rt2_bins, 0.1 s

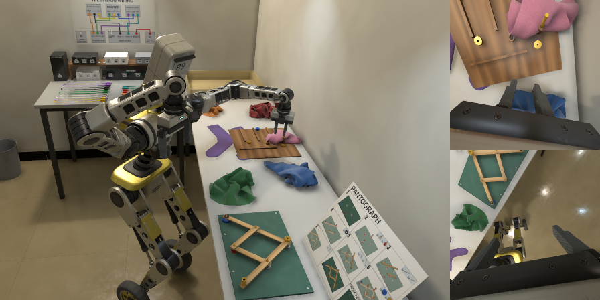R 331 -268 421, 0 0 -100, 0 -100 0, 110. L 372 531 144, -6 10 -99, 97 25 -3, 33. Base. Camera 952 -1049 999, -43 75 -51, 85 52 5

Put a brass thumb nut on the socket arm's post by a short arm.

0 128 128 128 128 128 128 0 131 142 123 132 128 147 178 128 128 128
